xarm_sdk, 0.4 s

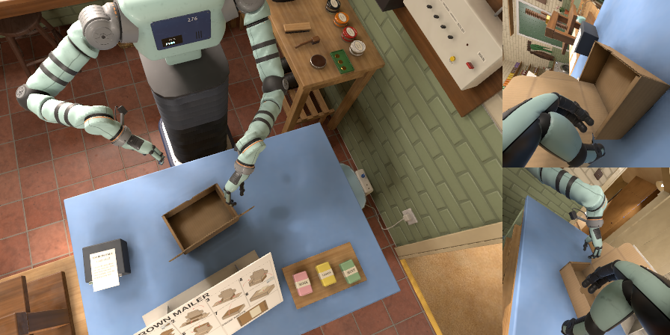R 408 -215 1033, 12 12 -98, 69 70 17, 52, tips 13 7 105, 18 72 106, 3 72 105. L 611 6 965, 42 10 -90, -40 91 -9, 28, tips 12 -19 104, 18 -59 105, 2 -60 105. Base. Camera 869 -131 2031, -30 19 -93, 35 93 8
right.set_servo_cartesian([408.0, -214.9, 1033.0, 170.1, 0.1, 135.2])
right.set_gripper_position(550)
right.move_thumb(12.7, 7.2, 104.7)
right.move_index(17.6, 71.7, 105.7)
right.move_middle(3.1, 72.2, 105.2)
left.set_servo_cartesian([610.8, 6.0, 965.0, -174.4, 24.7, -153.7])
left.set_gripper_position(296)
left.move_thumb(12.2, -18.7, 104.0)
left.move_index(18.2, -59.0, 105.3)
left.move_middle(2.5, -59.7, 105.1)
base.move(0.0, 0.0, 0.0)

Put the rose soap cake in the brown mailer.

right.set_servo_cartesian([407.9, -215.0, 1032.8, 170.0, 0.1, 135.2])
right.set_gripper_position(555)
right.move_thumb(12.8, 6.9, 104.7)
right.move_index(17.5, 71.4, 105.7)
right.move_middle(3.1, 71.9, 105.2)
left.set_servo_cartesian([575.4, 71.0, 967.2, -169.8, 20.0, -126.5])
left.set_gripper_position(470)
left.move_thumb(12.7, -11.0, 104.2)
left.move_index(18.2, -68.0, 105.4)
left.move_middle(3.1, -68.0, 105.3)
base.move(0.0, 0.1, 0.0)
